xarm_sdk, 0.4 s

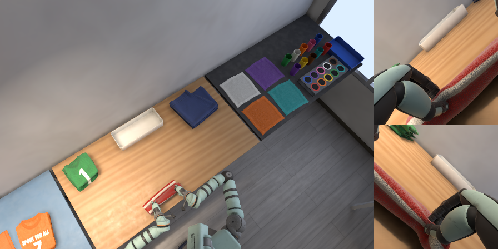R 538 -85 834, 22 10 -97, 98 1 22, 4, tips 14 33 103, 16 49 105, 4 49 104. L 543 80 835, 22 -11 -97, -97 5 -23, 10, tips 14 -30 104, 16 -51 106, 4 -53 104. Base. Camera 329 121 2662, 28 -28 -92, -62 -79 5
right.set_servo_cartesian([537.7, -85.4, 833.8, 167.2, -5.6, 91.7])
right.set_gripper_position(38)
right.move_thumb(13.8, 33.0, 103.3)
right.move_index(16.2, 48.8, 105.1)
right.move_middle(3.6, 49.4, 103.9)
left.set_servo_cartesian([543.3, 80.1, 834.6, -166.8, -5.6, -94.3])
left.set_gripper_position(101)
left.move_thumb(13.9, -29.9, 103.7)
left.move_index(15.5, -51.0, 105.6)
left.move_middle(3.9, -53.2, 104.0)
base.move(0.0, 0.0, 0.0)

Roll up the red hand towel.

right.set_servo_cartesian([552.7, -86.7, 844.0, 179.4, -5.4, 91.4])
right.set_gripper_position(0)
right.move_thumb(15.5, 49.7, 95.9)
right.move_index(16.4, 34.3, 99.1)
right.move_middle(3.7, 44.8, 102.0)
left.set_servo_cartesian([557.4, 80.1, 844.2, -178.8, -5.5, -94.1])
left.set_gripper_position(0)
left.move_thumb(15.2, -48.1, 96.3)
left.move_index(16.3, -34.0, 98.9)
left.move_middle(3.7, -50.4, 103.0)
